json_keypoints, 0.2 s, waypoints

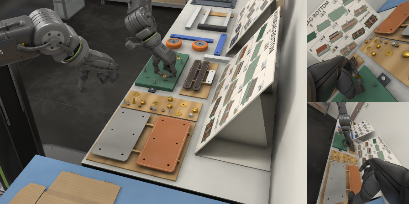R 456 -207 206, 0 0 -100, 57 82 0, 39, tips 12 4 96, 13 75 97, 5 37 62, -8 34 55, -18 33 50. L 511 126 34, 0 0 -100, -99 12 0, 3, tips 14 -28 90, 15 -50 91, 5 -38 54, -9 -36 48, -18 -35 44. Base. Camera 794 -787 663, -27 75 -61, 95 32 -2
{"right": {"points": [456.5, -207.1, 325.9, 439.6, -230.6, 205.8, 473.4, -182.4, 206.0], "thumb": [12.4, 4.3, 96.2], "index": [12.7, 74.8, 97.0], "middle": [5.3, 36.8, 62.5], "ring": [-8.4, 33.5, 55.2], "little": [-18.2, 32.8, 49.8]}, "left": {"points": [511.4, 126.9, 154.1, 499.6, 127.7, 34.2, 522.7, 124.9, 34.1], "thumb": [14.3, -27.7, 90.5], "index": [15.2, -49.6, 91.4], "middle": [5.2, -37.6, 53.7], "ring": [-8.9, -35.6, 48.3], "little": [-18.2, -34.6, 43.9]}, "base": [0.0, 0.0, 0.000]}

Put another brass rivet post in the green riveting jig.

{"right": {"points": [456.6, -207.3, 325.8, 439.6, -230.8, 205.7, 473.5, -182.6, 205.9], "thumb": [12.1, 4.3, 96.4], "index": [12.5, 74.5, 97.3], "middle": [5.3, 36.8, 62.6], "ring": [-8.4, 33.7, 55.0], "little": [-18.0, 33.0, 49.5]}, "left": {"points": [513.6, 133.8, 140.5, 504.0, 134.2, 20.5, 524.1, 133.8, 20.5], "thumb": [14.8, -32.7, 88.4], "index": [16.2, -45.9, 89.8], "middle": [5.2, -37.7, 53.7], "ring": [-9.1, -35.8, 48.2], "little": [-17.9, -34.6, 43.8]}}
